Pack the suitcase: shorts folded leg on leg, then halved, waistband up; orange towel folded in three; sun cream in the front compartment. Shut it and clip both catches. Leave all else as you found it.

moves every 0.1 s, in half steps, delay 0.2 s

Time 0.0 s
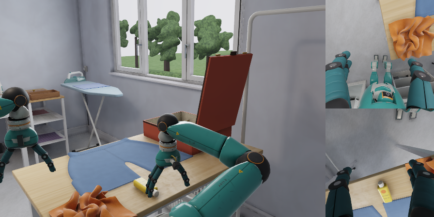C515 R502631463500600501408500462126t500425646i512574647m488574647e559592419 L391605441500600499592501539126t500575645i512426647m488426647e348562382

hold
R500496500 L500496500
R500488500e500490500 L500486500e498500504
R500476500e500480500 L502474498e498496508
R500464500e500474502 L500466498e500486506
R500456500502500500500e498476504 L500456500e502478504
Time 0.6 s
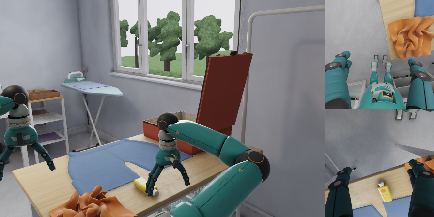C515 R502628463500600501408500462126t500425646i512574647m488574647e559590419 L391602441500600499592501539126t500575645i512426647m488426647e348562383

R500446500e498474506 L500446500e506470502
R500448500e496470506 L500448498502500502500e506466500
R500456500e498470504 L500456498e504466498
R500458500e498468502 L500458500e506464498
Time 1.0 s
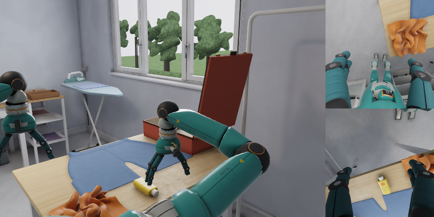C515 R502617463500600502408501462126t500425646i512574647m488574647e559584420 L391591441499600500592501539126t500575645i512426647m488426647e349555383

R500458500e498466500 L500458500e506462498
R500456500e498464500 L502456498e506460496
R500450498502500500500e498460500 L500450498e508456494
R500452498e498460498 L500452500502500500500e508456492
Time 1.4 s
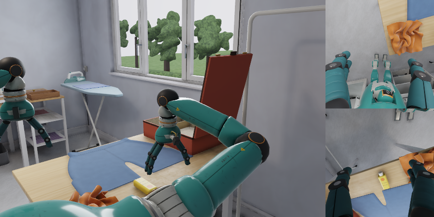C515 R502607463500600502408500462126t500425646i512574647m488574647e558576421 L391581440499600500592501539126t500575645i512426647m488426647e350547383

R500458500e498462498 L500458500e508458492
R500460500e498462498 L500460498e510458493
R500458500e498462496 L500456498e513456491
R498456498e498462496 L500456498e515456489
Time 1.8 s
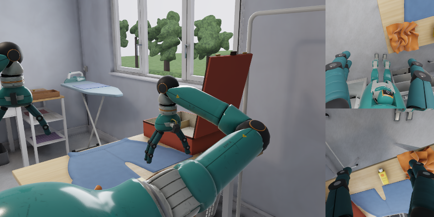C515 R502597463500600503408501462126t500425646i512574647m488574647e558568420 L391571440499600501592501539126t500575645i512426647m488426647e352537381

R498464498e498466494 L500462500e515460489
R500464500502500500500e496468494 L500466500e517464489
R500462502e496466492 L500462500e521460485
R500468500498500500500e492468494 L500468500e525464485
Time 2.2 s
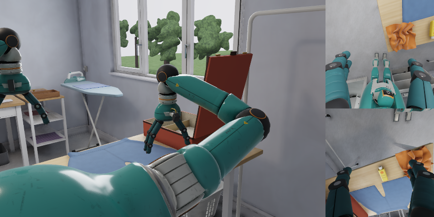C515 R502588463499600503408501462126t500425646i512574647m488574647e557560420 L391562440499600501592501539126t500575645i512426647m488426647e356528379

R500476500e490472491 L500478502e529472486
R498488502e491476489 L498490506498500500500e533480488
R498504504498500498500e492490496 L498506506e522496497
R500510502496500498500 L498516506498500500500
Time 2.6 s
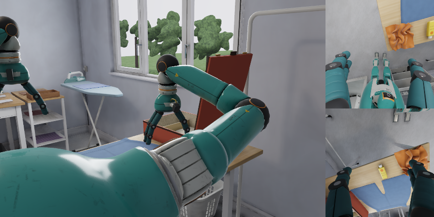C515 R502582463499600503408500462126t500425646i512574647m488574647e555553418 L391556440499600500592501538126t500575645i512426647m488426647e362521375

hold
hold
R500492498
L500494496500500500500
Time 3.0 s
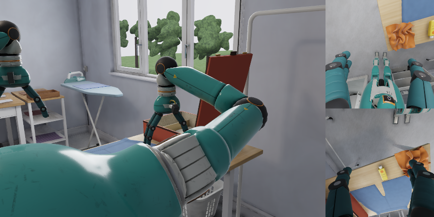C515 R502584464500600500408500462126t500425646i512574647m488574647e554554418 L391559441499600499592501538126t500575645i512426647m488426647e363523376

L500496500
B501502499
B503504498
B504506497
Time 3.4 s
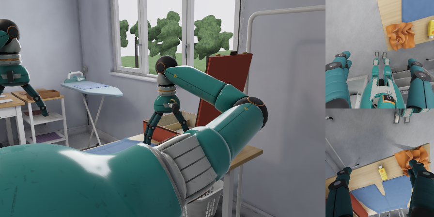C515 R502584463500600501408500462126t500425646i512574647m488574647e554554418 L391558441499600499592501538126t500575645i512426647m488426647e363523376

B505507496
B506509495
B508511494
B509512494
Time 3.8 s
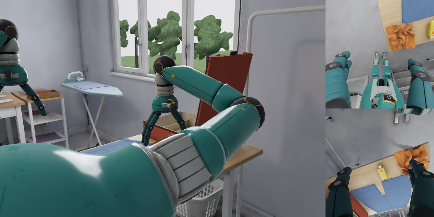C515 R500584464500600501407500463126t500425646i512574647m488574647e551554417 L388558443499600499593501537126t500575645i512426647m488426647e360523378

B510514493
B511516492
B512517490
B513518490
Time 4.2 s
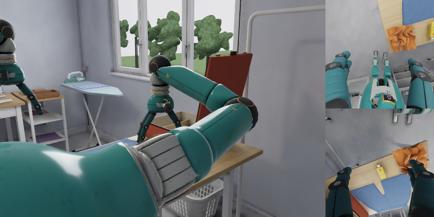C515 R495584464500600501406500465126t500425646i512574647m488574647e546553417 L383558446499600499594501535126t500575645i512426647m488426647e354523382

B514520489
B515522488
B516523488
B517524487
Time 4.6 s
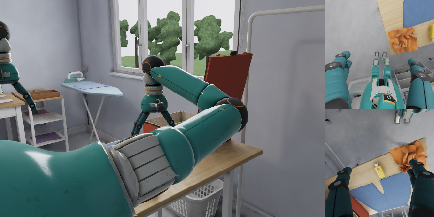C515 R489584465500600501405500469126t500425646i512574647m488574647e539553416 L376558451499600499595501532126t500575645i512426647m488426647e345523387

B519526486
B520527485
B520528485
B521530484
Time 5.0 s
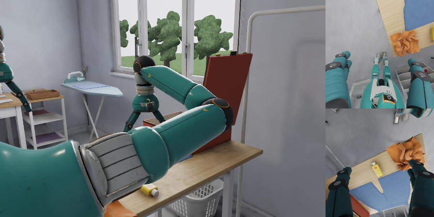C515 R481584467500600501404500473126t500425646i512574647m488574647e529553415 L368558458499600499596501527126t500575645i512426647m488426647e335522395

B522531483
B523532483
B523532483
B524534482
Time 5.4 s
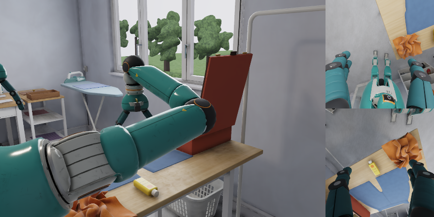C515 R472584469500600501402500478126t500425646i512574647m488574647e517553415 L358558465499600499597501522126t500575645i512426647m488426647e322522405

B525535481
B525535481
B526536481
B527537480
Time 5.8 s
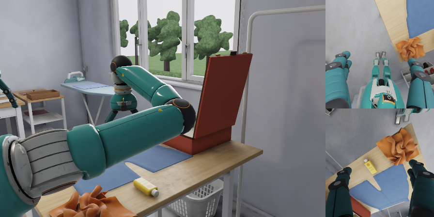C515 R463583471500600501401500483126t500425646i512574647m488574647e504553416 L349558474499600499598501517126t500575645i512426647m488426647e309522416

B527537479
B527538479
B528539479
B528539479
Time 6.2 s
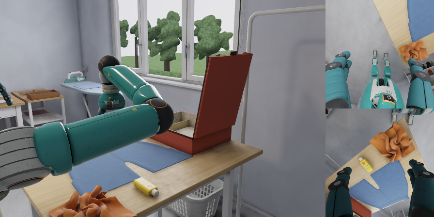C515 R452584475500600501401500489126t500425646i512574647m488574647e490553417 L339558485499600499599501511126t500575645i512426647m488426647e295522430

B528539479
B529540479
B529540479
B529540478
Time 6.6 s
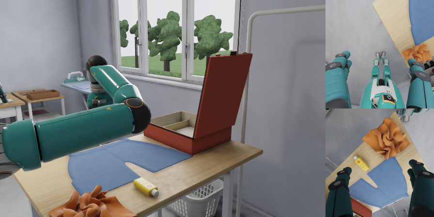C515 R440584481500600501400500496126t500425646i512574647m488574647e475553420 L328558498499600499600501504126t500575645i512426647m488426647e281522445

B528539478
B528539478
B529540479
B529540479
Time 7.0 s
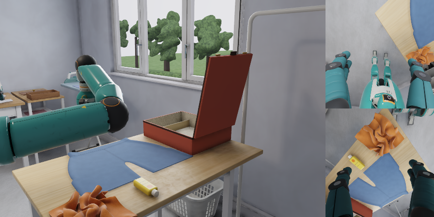C515 R431584485500600501400500502126t500425646i512574647m488574647e460553423 L320558510499600499600501498126t500575645i512426647m488426647e269522461

B529540479
B528539479
B528538479
R502500499 B527538479
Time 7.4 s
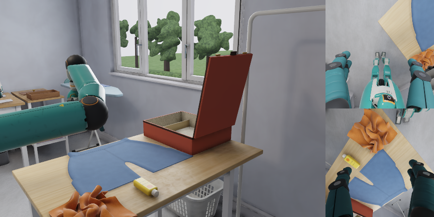C515 R419584493501600501400500510126t500425646i512574647m488574647e445553427 L310558525499600499600501491126t500575645i512426647m488426647e257522478

B527538479
B526537480
B526536481
B526535481
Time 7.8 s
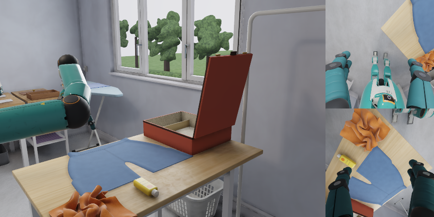C515 R409583499501600501401500516126t500425646i512574647m488574647e432553432 L303558538499600500599501484126t500575645i512426647m488426647e247522495

B525535481
B524534482
B524533482
B523532483
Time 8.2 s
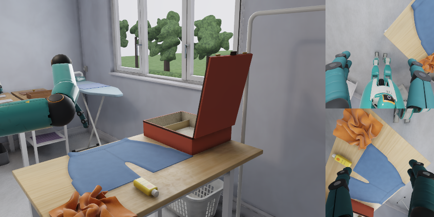C515 R402584505501600501402500521126t500425646i512574647m488574647e420553438 L298558549499600500598501479126t500575645i512426647m488426647e239522511

B522531483
B521529484
B520528485
B519527485
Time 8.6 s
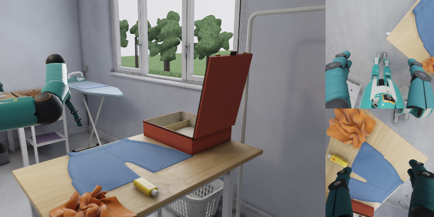C515 R395584511501600501403500526126t500425646i512574647m488574647e409553443 L293558561499600500597501474126t500575645i512426647m488426647e232522526

B519526486
B518525487
B516523488
B515522488
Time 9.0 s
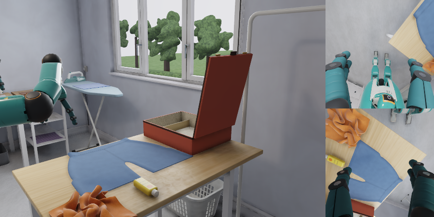C515 R390584517501600501405500530126t500425646i512574647m488574647e400553448 L290558571499600500595501470126t500575645i512426647m488426647e227522538

B514520489
B513519490
B512517491
B511516491
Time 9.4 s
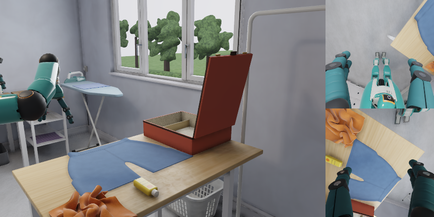C515 R385583521501600501406500533126t500425646i512574647m488574647e394553452 L287558578499600500594501467126t500575645i512426647m488426647e224522548

B510514492
B509512493
B508511495
B506509496
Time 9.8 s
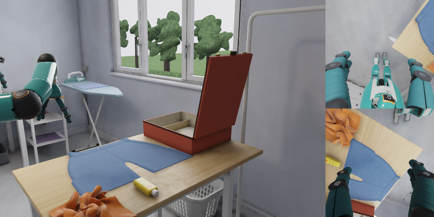C515 R382583524501600500407501536126t500425646i512574647m488574647e389553455 L286558584499600500594501465126t500575645i512426647m488426647e222522555

B505507496
B504506497
B503504498
hold
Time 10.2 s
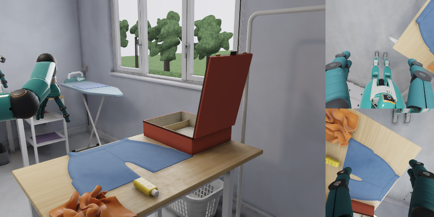C515 R381584526501600500407500537126t500425646i512574647m488574647e387553457 L285558587499600500593501464126t500575645i512426647m488426647e220522559

hold
hold
hold
hold
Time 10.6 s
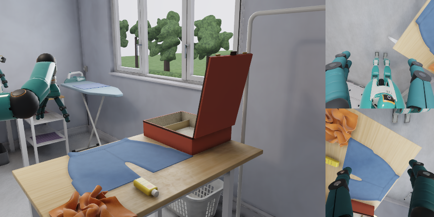C515 R381584526501600500407500537126t500425646i512574647m488574647e387553457 L285558587499600500593501464126t500575645i512426647m488426647e220522560

hold
hold
hold
B501501499
B502503496
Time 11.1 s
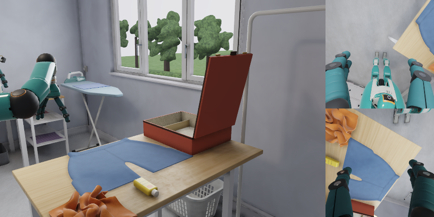C515 R381584526501600500407500537126t500425646i512574647m488574647e387553457 L285558587499600500593501464126t500575645i512426647m488426647e220522560

B505507492
B509511487
B512515483
B515519479
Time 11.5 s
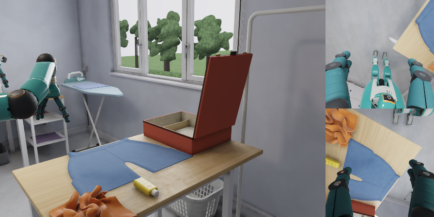C515 R380583526501600501408500540126t500425646i512574647m488574647e385553457 L287558590499600500592501461126t500575645i512426647m488426647e221522563

B518522475
B521525471
B523528467
B525530465
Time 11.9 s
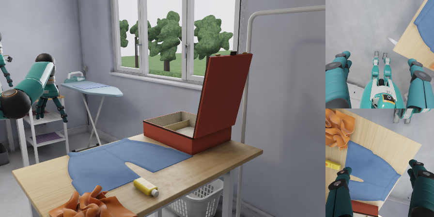C515 R379584527501600501412500547126t500425646i512574647m488574647e378553458 L291558598499600500588501453126t500575645i512426647m488426647e223522576

B526532463
B528534460
B529535458
B530536458
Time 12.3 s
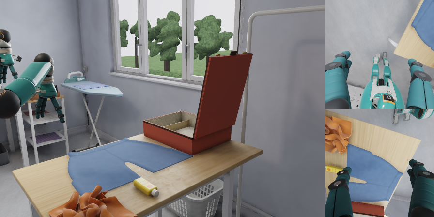C515 R377584527501600500417500556126t500425646i512574647m488574647e368553459 L297558607499600500583501445126t500575645i512426647m488426647e227522594

B530536458
B531537457
B530536457
B530535458
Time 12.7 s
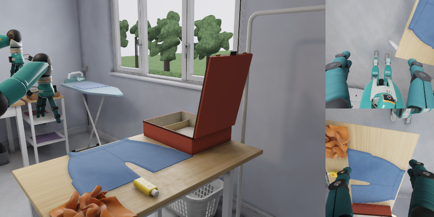C515 R374584529501600500426500567126t500425646i512574647m488574647e357553462 L307558620499600500574501433126t500575645i512426647m488426647e235522614

B528534460
B527533462
B525531464
B524528467
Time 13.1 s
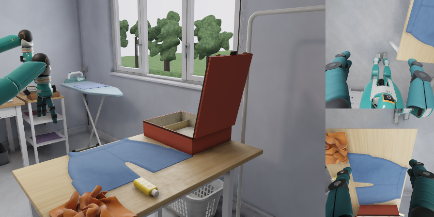C515 R373584530501600500435500576126t500425646i512574647m488574647e347553466 L317558629499600500565501424126t500575645i512426647m488426647e245522632

B521526470
B518523474
B516520477
B513516481
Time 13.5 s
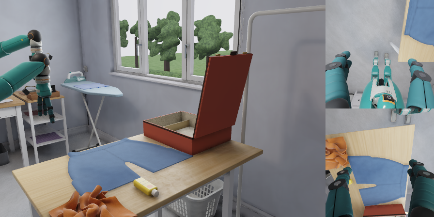C515 R372584531501600500441500581126t500425646i512574647m488574647e340553470 L324558634499600500559501419126t500575645i512426647m488426647e254522645

B510512485
B507509490
B504505495
B502502496
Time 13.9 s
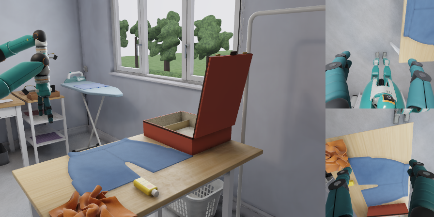C515 R371584532501600500445500583126t500425646i512574647m488574647e336553472 L328558637499600500555501417126t500575645i512426647m488426647e259522651

B506504491
B515510480
B524515469
B531520459
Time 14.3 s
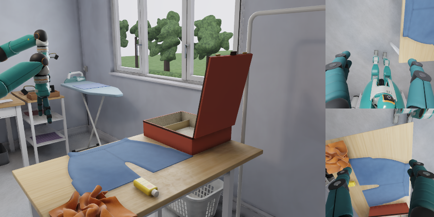C515 R371583530501600500448500585126t500425646i512574647m488574647e335553472 L331557636499600501553501415126t500575645i512426647m488426647e263522654

B538524450
B544527442
B548529436
B552531432
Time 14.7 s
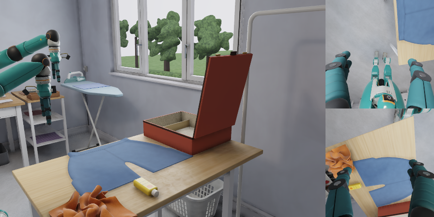C515 R375583525501600500463500593126t500425646i512574647m488574647e330553474 L354558637499600501537501407126t500575645i512426647m488426647e286522664

B554532429
B554532429
B553531430
B551530433
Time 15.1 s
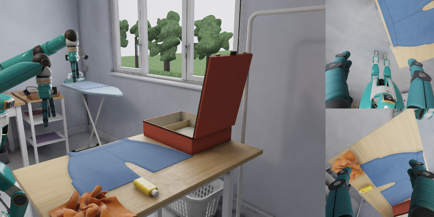C515 R378583519501600500484501599126t500425646i512574647m488574647e323553478 L382558632499600501516501401126t500575645i512426647m488426647e321522673

B548528437
B543526444
B536523451
B529518460
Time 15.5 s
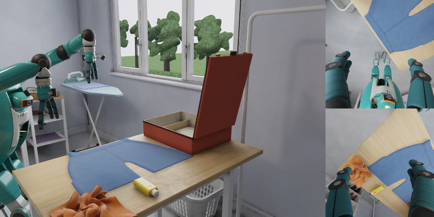C515 R380584513501600500501500600126t500425646i512574647m488574647e318553482 L403558624499600501500501400126t500575645i512426647m488426647e353522674

B522514470
B514509481
hold
hold
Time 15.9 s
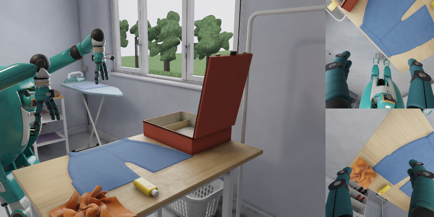C515 R380584509501600499511500599126t500425646i512574647m488574647e315553485 L414558617499600501490501401126t500575645i512426647m488426647e369522672

hold
hold
hold
hold
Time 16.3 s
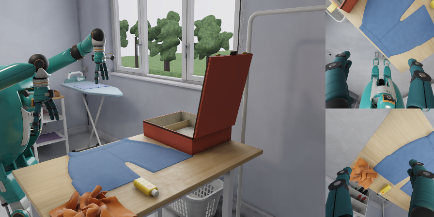C515 R380583509501600499511500599126t500425646i512574647m488574647e315553485 L413558617500600501490501401126t500575645i512426647m488426647e369522672

hold
hold
hold
hold
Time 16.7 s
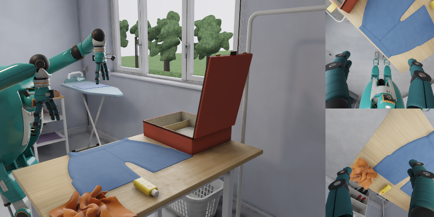C515 R380583509501600499511500599126t500425646i512574647m488574647e315553485 L413558617500600501490501401126t500575645i512426647m488426647e369522672

E501501
E514510
E536525
E555537
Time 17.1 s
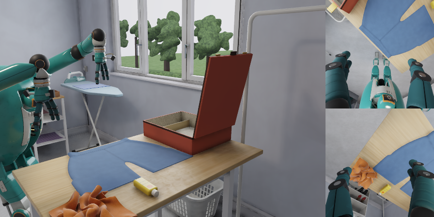C515 R380584509501600499511500599126t500425646i512574647m488574647e315553485 L413558617499600501490501401126t500575645i512426647m488426647e369522672

E555537
hold
hold
hold
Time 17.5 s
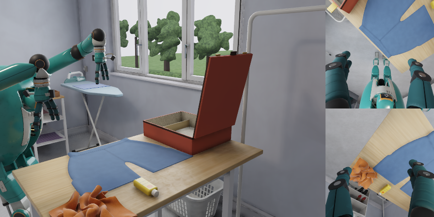C515 R380584509501600499511500599126t500425646i512574647m488574647e315553485 L413558617499600501490501401126t500575645i512426647m488426647e369522672

hold
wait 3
R500504500 L500504500
R502516500500500502500e504510497 L504518499500500502500e513516504
R504534499501500504500e509522492 L508536498501500504500e528536509
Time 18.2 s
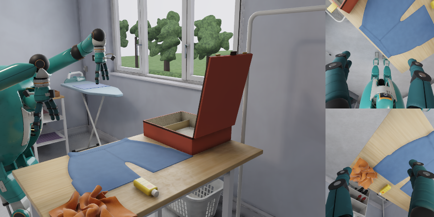C515 R380584509501600499511500599126t500425646i512574647m488574647e315554485 L413558617500600501490501401126t500575645i512426647m488426647e369523672

R504548499501500504500e510534488 L508552498501500504500e542554518
R502548500e503538485 L504550499500500502500e541560522
R498550500500500500500e499538486 L498550500e537562521
R496548499e498536488 L494546501e530560519
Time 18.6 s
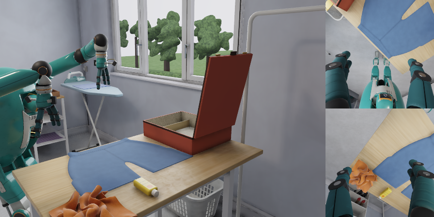C515 R381593509498600500510501599126t500425646i512574647m488574647e317561482 L415568617497600501490501401126t500575645i512426647m488426647e377534676

R498544498e496536493 L496544501e527558513
R500534500e499534494 L498534500e522550506
R500532500500500498500e497532496 L498532498500500500500e517548503
R498538500e495534495 L498536498e515552505
